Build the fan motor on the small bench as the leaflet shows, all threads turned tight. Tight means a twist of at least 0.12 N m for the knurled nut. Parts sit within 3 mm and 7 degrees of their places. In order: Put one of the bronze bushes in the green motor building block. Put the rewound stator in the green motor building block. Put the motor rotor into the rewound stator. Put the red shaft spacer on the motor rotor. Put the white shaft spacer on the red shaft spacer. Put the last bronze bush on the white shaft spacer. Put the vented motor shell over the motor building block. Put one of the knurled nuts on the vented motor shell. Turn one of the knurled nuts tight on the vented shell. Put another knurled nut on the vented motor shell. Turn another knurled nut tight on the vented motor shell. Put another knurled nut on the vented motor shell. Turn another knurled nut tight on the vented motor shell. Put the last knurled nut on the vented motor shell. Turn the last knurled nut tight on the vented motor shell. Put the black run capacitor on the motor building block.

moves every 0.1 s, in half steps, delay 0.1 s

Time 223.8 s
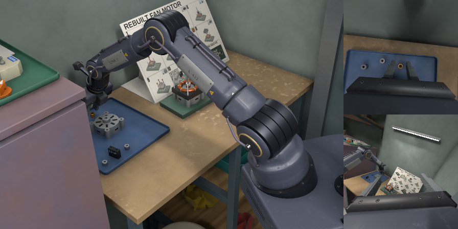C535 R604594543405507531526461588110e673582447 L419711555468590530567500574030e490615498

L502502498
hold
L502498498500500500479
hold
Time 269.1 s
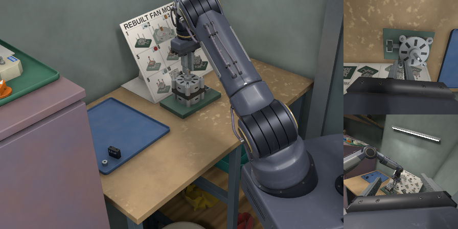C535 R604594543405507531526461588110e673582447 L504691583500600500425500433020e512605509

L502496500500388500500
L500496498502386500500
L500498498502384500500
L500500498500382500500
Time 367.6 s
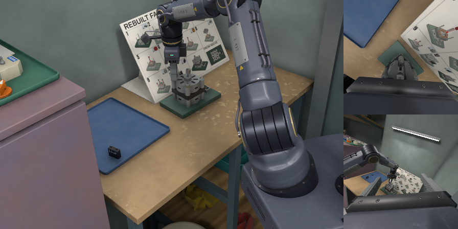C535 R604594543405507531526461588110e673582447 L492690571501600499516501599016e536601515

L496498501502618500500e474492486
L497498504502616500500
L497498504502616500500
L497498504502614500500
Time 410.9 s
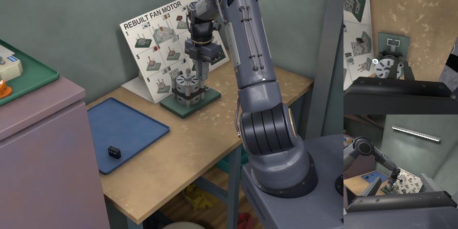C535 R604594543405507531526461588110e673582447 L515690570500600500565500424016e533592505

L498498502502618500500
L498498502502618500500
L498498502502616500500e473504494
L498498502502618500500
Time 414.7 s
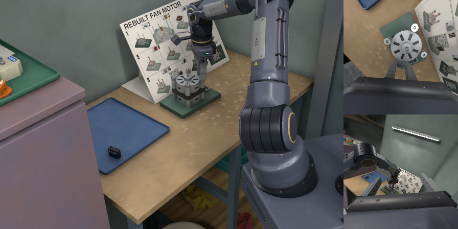C535 R604594543405507531526461588110e673582447 L515690571500600500469500595024e557599513

L500498498500382498500
L500500498500386500488
L500500498500384500500e534530516
L500500498502390500500
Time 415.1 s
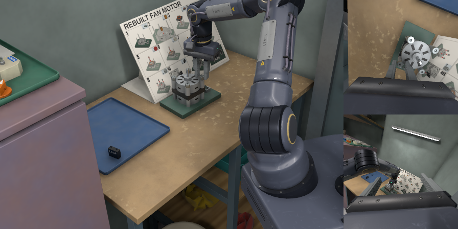C535 R604594543405507531526461588110e673582447 L515690571500600500409500542024e564604516

L498498498502432500500
hold
L498498498500500500500
L498498498500512500500
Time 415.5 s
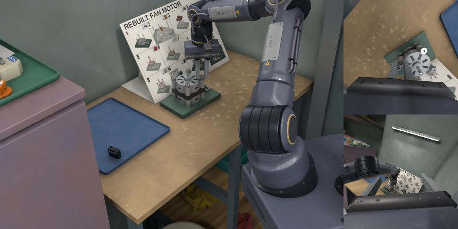C535 R604594543405507531526461588110e673582447 L515690571500600501400500492016e568608518

L498498498500550500495
L498498498500590500500e479482493
L498498498500612500500
L496498497500614500500
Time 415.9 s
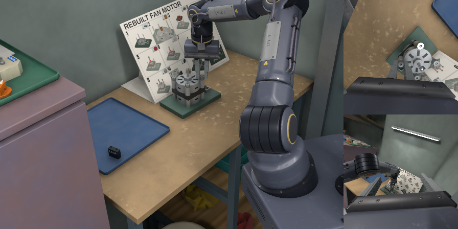C535 R604594543405507531526461588110e673582447 L515690571500600501403500525016e566605516

L496498497500614500500
L496498499500618502500
L494498499500618502500e467480489
L494498499500618500500
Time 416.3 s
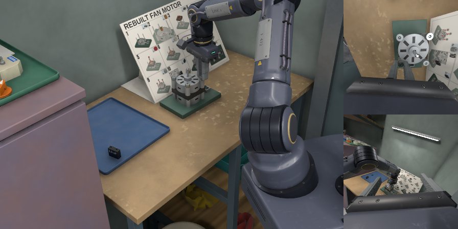C535 R604594543405507531526461588110e673582447 L516690570500600500451500587016e559600514

L494498501502616500500
L494498501502616500500
L493498503502618502500
L493498503502618502500e463488488
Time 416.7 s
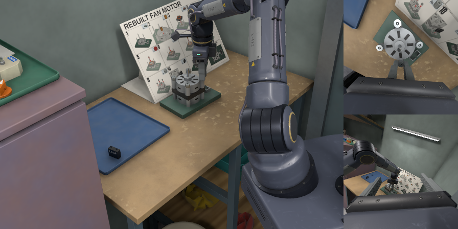C535 R604594543405507531526461588110e673582447 L516690570500600500530500595016e552596511

L493498505502614500500
L495498505502616500500
L495498505502616500500
L495498505504618501500e465492488
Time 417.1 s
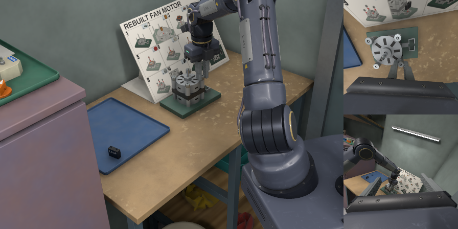C535 R604594542405507531526461588110e673582447 L516690570500600499590500543016e544594508

L497498506504618501500
L497498506502616500500
L499498506502616500500
L499498506502618500500
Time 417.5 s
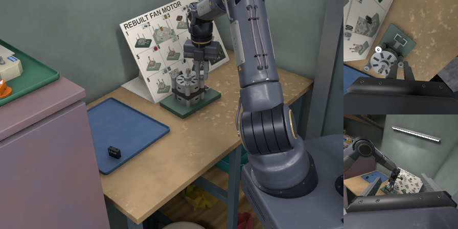C535 R604594542405507531526461588110e673582447 L515690570500600499593500463016e536592506

L499498506502616500500
L501498504502616498500
L501498504502614498500e469502491
L501498504502614498500
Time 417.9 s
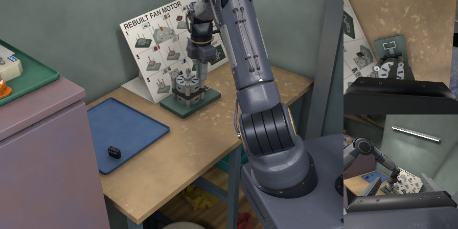C535 R604594543405507531526461588110e673582447 L515690570499600499535500406016e528593504

L502498502502618500500
L502498502502618500500
L502498502502616500500
L502496500500610500510
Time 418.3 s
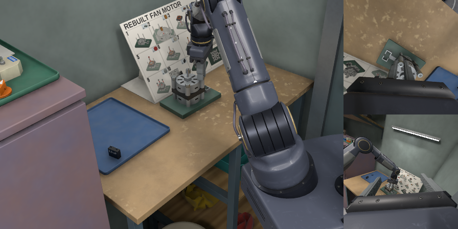C535 R604594543405507531526461588110e673582447 L515691570499600500457500410016e522594502

L502496500500574498508
L500496500500532498500
hold
hold
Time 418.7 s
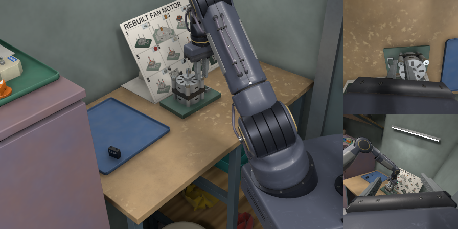C535 R604594543405507531526461588110e673582447 L515690571500600500416500445026e517595501

hold
hold
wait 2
L500500498500454500500e520494503
L500500498502408500500
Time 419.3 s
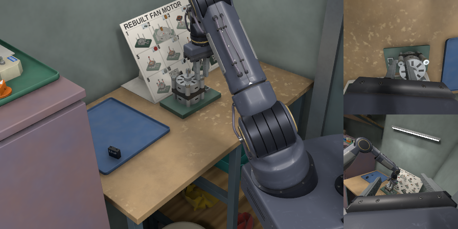C535 R604594543405507531526461588110e673582447 L515690571500600500416500445024e517595501

L502498498502386500500
L503498496500386500500
L500498498500384500500
L500498498500382500500
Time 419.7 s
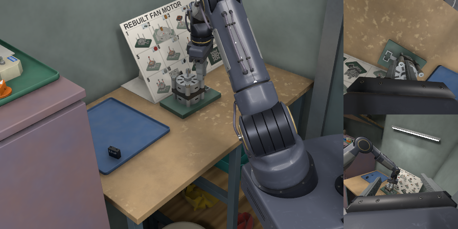C535 R604594543405507531526461588110e673582447 L515690571500600501472501404024e523593502

L500498498500384500500e537498510
L500500498500384498500
L500498498500382500500
L500498498500382500500
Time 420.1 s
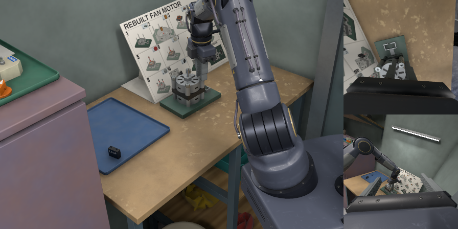C535 R604594543405507531526461588110e673582447 L515690571500600500551500414024e530592504

L500498498500384500500e540500513
L500500498502384500500
L500500498500386500500
L500500498500384498500
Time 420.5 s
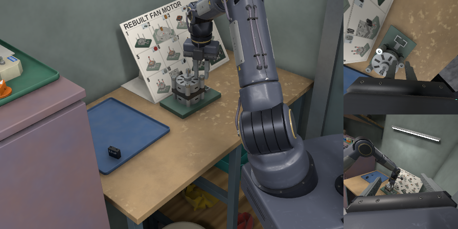C535 R604594543405507531526461588110e673582447 L515690571499600500598501480024e538592506

L500498498500386498500
L500498498500382500500e542510513
L500498498500384500500
L500498498500384500500
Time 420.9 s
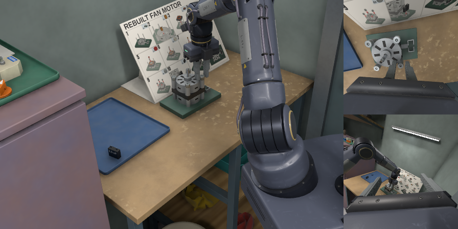C535 R604594543405507531526461588110e673582447 L515690571500600500581500558024e545594509

L498498498502386500500
L500498498502384500500e542520515
L500500498500382500500
L500500498500384500500
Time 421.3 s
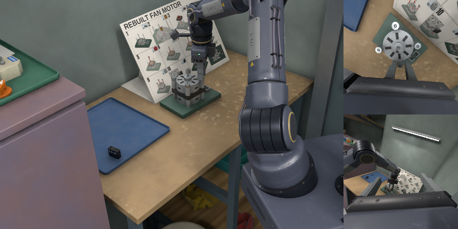C535 R604594543405507531526461588110e673582447 L515690571500600501513499599024e553597511

L498498498500384500500
L500498498502384498500
L500500498502384498500e536526516
L498500498500384500488
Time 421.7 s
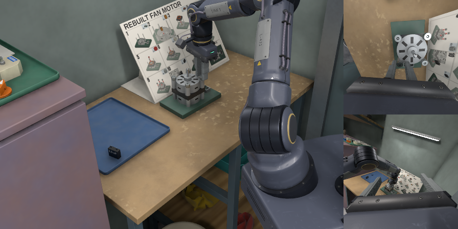C535 R604594543405507531526461588110e673582447 L515690571500600500436500577024e560601514

L500500498500384500500
L498498498500394500500
L499498496500432500500
hold
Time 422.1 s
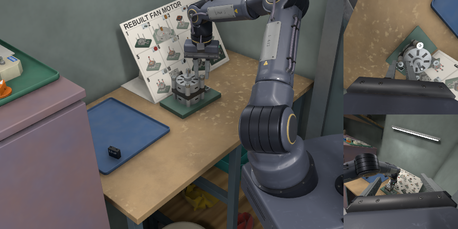C535 R604594543405507531526461588110e673582447 L515690571500600500400500508022e567607517

L498498498500500500500
L498498498500514500500
L498498498500550500495e490492496
L498498498500588500500
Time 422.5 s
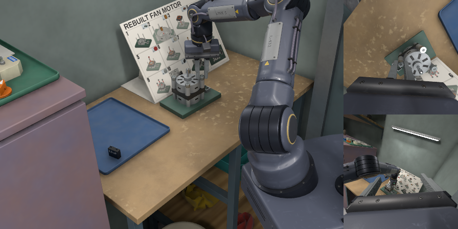C535 R604594543405507531526461588110e673582447 L515690571500600500400500499016e567607517

L498498498500610500500
L496498499500616500500
L496498499500618500500e468476487
L496498499502616500500
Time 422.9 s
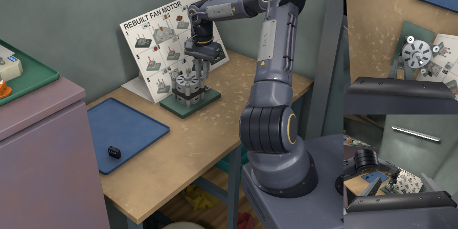C535 R604594543405507531526461588110e673582447 L516690571500600500423500563016e562602515

L496498499502614500500
L494498501502616500500
L494498501500616500500e465482488
L494498501502616502500
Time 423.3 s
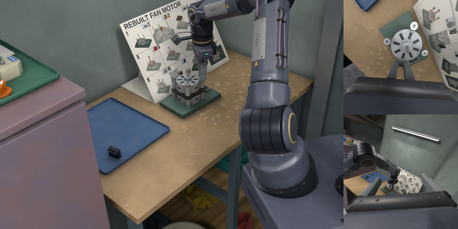C535 R604594543405507531526461588110e673582447 L516690570500600500494500600016e555598512

L495498503502618502500
L495498503502616500500
L495498503502614500500
L495498503502616500500
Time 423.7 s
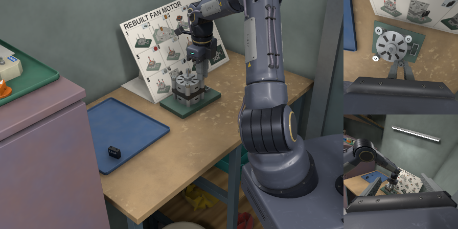C535 R604594542405507531526461588110e673582447 L516690570500600499569500573016e547595510

L495498503502618500500e465494488
L497498504502618500500
L497498506502614500500
L497498504502614500500
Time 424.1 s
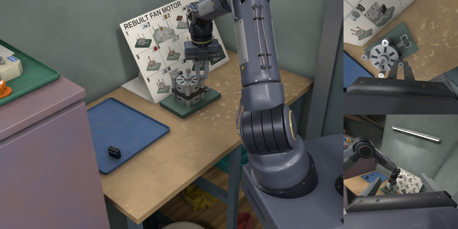C535 R604594543405507531526461588110e673582447 L515690570500600499600500498016e540593507

L499498504502614500500
L499498504502616500500
L499498504502618500500e467500491
L499498504502614498500
